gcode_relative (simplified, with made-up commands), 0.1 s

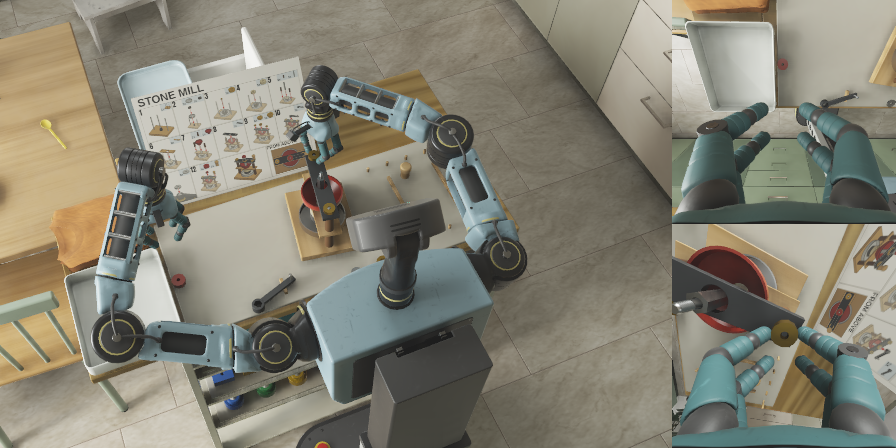R 566 -48 193, 0 0 -100, 95 30 0, 25, tips 19 -20 131, 19 21 131, -19 21 131, -19 -19 131. L 403 360 300, 0 -1 -100, 0 -100 1, 31, tips 19 23 131, 19 -24 131, -19 -24 131, -19 24 131. Base. Camera -532 362 1649, 51 -21 -83, -37 -93 1

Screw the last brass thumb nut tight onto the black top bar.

T1 G91 G1 X-3.1 Y-0.1 Z0.0 A0.0 B0.1 C-9.0 S10.1
T1 M100 (thumb) 0.4 5.6 -2.0
T1 M100 (index) 0.0 -8.4 -3.4
T1 M100 (middle) 0.0 -8.2 -3.0
T1 M100 (ring) 0.0 8.5 -3.5
T2 G91 G1 X0.0 Y0.0 Z0.0 A0.0 B0.0 C0.0 S31.5
